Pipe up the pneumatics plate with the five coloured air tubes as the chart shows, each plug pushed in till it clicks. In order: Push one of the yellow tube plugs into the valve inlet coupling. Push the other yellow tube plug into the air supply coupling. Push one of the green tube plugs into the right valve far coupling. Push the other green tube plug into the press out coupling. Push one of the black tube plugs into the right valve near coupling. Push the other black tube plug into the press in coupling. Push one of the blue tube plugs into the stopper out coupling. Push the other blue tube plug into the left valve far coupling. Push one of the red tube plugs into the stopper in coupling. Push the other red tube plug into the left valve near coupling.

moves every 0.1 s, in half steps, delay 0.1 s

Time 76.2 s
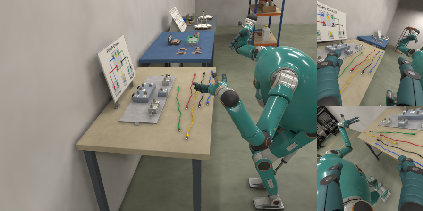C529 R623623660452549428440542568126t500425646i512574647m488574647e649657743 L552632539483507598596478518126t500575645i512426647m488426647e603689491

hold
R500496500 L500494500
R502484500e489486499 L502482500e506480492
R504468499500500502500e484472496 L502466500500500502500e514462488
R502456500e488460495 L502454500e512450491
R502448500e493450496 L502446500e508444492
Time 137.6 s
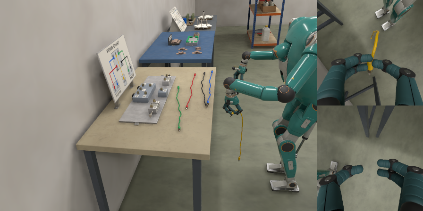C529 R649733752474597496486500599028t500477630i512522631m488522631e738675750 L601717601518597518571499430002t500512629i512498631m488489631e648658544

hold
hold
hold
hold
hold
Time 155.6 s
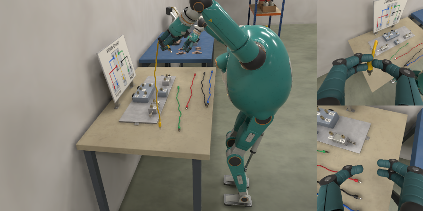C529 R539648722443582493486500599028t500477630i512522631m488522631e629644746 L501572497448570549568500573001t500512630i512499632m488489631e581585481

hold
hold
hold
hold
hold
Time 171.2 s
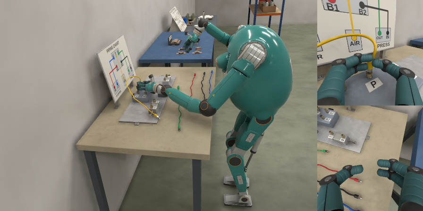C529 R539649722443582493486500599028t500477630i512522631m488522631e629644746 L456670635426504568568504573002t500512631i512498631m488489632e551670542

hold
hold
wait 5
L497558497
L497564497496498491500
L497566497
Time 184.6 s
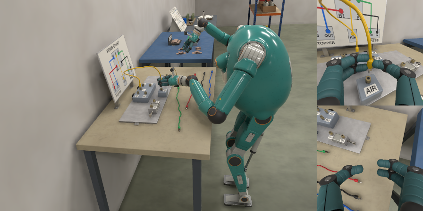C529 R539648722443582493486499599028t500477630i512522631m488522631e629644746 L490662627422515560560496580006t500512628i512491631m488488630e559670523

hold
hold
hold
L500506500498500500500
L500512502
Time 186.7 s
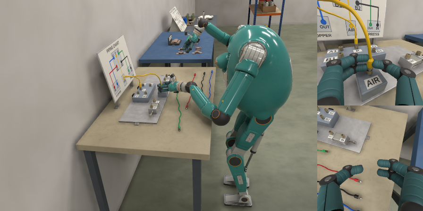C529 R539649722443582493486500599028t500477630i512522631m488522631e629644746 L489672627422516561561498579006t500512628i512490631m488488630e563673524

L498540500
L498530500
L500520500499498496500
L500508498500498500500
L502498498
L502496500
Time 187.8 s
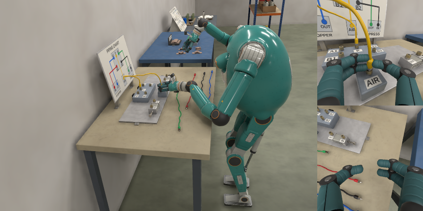C529 R539648722443582492486500599028t500477630i512522631m488522631e629644746 L489672627422517560560498580006t500512628i512491631m488488630e564674524

R477480460503476493500 L500500500t500500499i500499497m500500498
R466470440504464489500 Lt500510501i500489500m500491500
R455462420505456487500e408430508 L500502500t500512502i500487500m500489501
R449458409507450486500e386428495 Lt500512502i500487501m500489502
R443458402509446484500e364448471 Lt500505501i500494501m500495501
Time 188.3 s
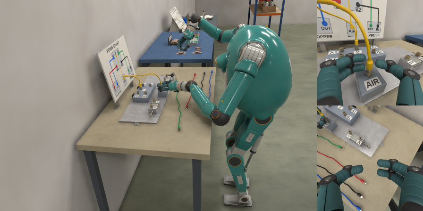C529 R530640706455587480456498590028t500477630i512522631m488522631e612633748 L489671627421516560560498580023t500521629i512481630m488480630e564674524

R439460395511446483500 Lt500501500i500499500m500499500
R438462389515446484500e363436437 L502504498
R440470386517448484500e382412432 L505504495t500499500
R441478390521450485500e397400425 L512500491
R441490392524454486500e406400410 L521498483
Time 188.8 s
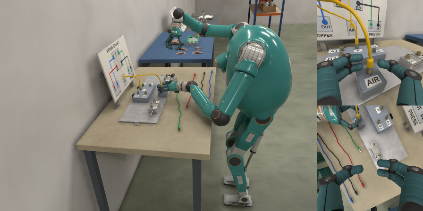C529 R514630676483596476417499556028t500477630i512522631m488522631e576615734 L490672627421516560560498580029t500524630i512478631m488477631e564674524

R444500398526458488500e418408398 L527494475498502498500
R450506407531460491500e429426387 L532490468494502493500
R457512417533462493500e443442382 L533490464489504486500
R461516427533466493500e455454381 L531490464482506482500
R468516441530472495500e470462392 L523494466474506475500e445420455
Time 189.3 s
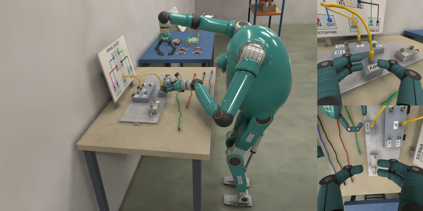C529 R501631650500600501402500519028t500477630i512522631m488522631e554592704 L498670619424525560562499579029t500523630i512478631m488477631e565670515

R478516458526476498500e480478412 L515500466468508466500
R483508471520482500500e489488435 L507500468463508463500
R490510482514488499500 L506508470463508461500
R493508489508494500500 L504508470462510459500
L502504471460510460500
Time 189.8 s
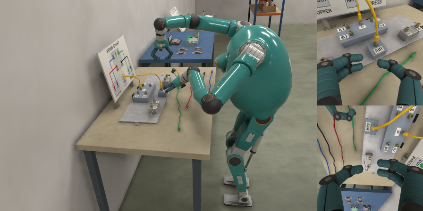C529 R496635641500598521400500501028t500477630i512522631m488522631e549587682 L502671609443565551568502574029t500523630i512478631m488477631e549646507

L503506467461510464500
L501506459463512465500
L496504444467514471500
L493504432470518476500
L490504418473520479500
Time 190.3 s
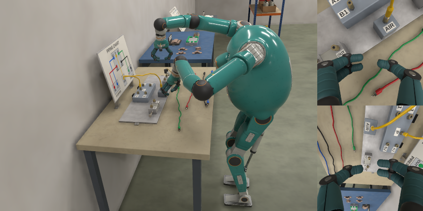C529 R496635641500598521400500501028t500477630i512522631m488522631e549587681 L502672597472592529576503564029t500523630i512478631m488477631e539629509

L485500405474524485500
L481500396477526489500
L480502392477528491500
L480502392478528493500
L480500392478528493500
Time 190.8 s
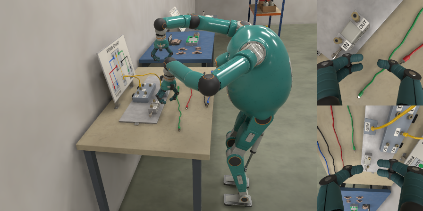C529 R496635641500598521400500501028t500477630i512522631m488522631e549587681 L498673568489599511590505543029t500523630i512478631m488477631e545619500

L480500392477528491500
L480502394477528491500
L480502394478528493500e518474482
L480502392478528493500e517474484
L482504402480526492500
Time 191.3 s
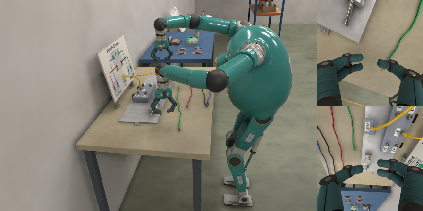C529 R496635641500598521400500501028t500477630i512522631m488522631e549587681 L493673535498600491599504514029t500523630i512478631m488477631e552610493

L485510413482524494500
L488516429485518495500
L491518449489514496500
L493516469493508497500
L496514484496504499500
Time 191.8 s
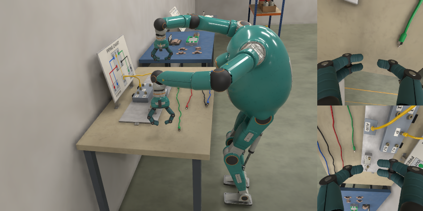C529 R496635641500598521400500501028t500477630i512522631m488522631e549587681 L490677517500598480600500498029t500523630i512478631m488477631e554610491

L499508494
hold
hold
B498499500
B491494500
B480485499
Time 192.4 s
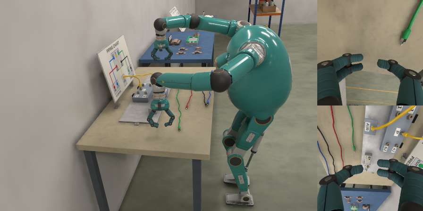C529 R496635641500598521400500501028t500477630i512522631m488522631e549587681 L490678516500598479600500497029t500523630i512478631m488477631e554610491

B469478499
B462474499
B462474499
B469478499
B479485499
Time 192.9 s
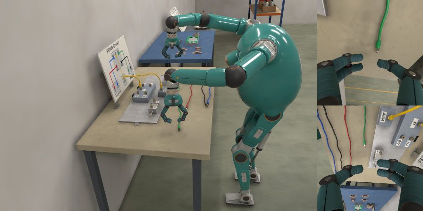C529 R516634649500598521400500501028t500477630i512522631m488522631e568587689 L509677525499598478600500497029t500523630i512478631m488477631e572610499

hold
hold
hold
hold
hold
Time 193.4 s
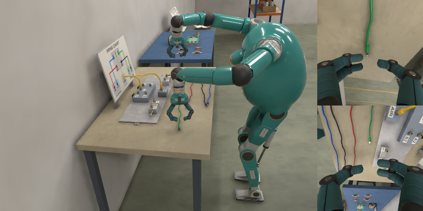C529 R521635652500598521400500501028t500477630i512522631m488522631e574587692 L513678527500598479600500497029t500523630i512478631m488477631e578610502

hold
hold
hold
hold
hold
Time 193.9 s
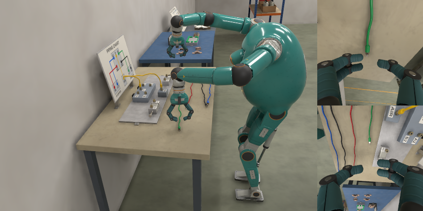C529 R521635652500598521400500501028t500477630i512522631m488522631e574587692 L514678527500598479600500497029t500523630i512478631m488477631e578610502

L500492500
L498488500
R498504500 L498490500
R498510500 L498494500
R498524500 L498498500
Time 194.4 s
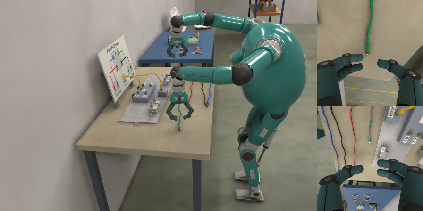C529 R521635652500598521400500501028t500477630i512522631m488522631e574587692 L513676527499598479600500497029t500523630i512478631m488477631e578610502

R498538500 L496504501
R498562500 L498510500
R498586500 L498512500
R498608498498498500500 L500510500502500500500
R498620498e495560505
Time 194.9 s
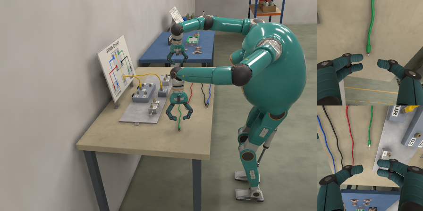C529 R520649652500598521400500501028t500477630i512522631m488522631e572595693 L513678527500598479600500497029t500523630i512478631m488477631e577611502

R498610500e496554499
R498590502e497546497
R500562500
R500532500
R500512500
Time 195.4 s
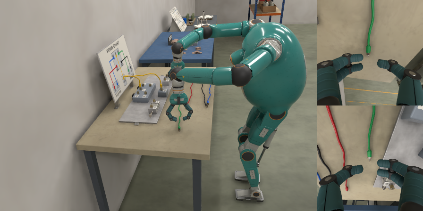C529 R520676652500598521400500501028t500477630i512522631m488522631e572608693 L513678527500598479600500497029t500523630i512478631m488477631e577611502

hold
hold
R502514500500504500500 L497514503
R502528500500508500500 L495530503500504500500
R502540500500508500500 L495542503
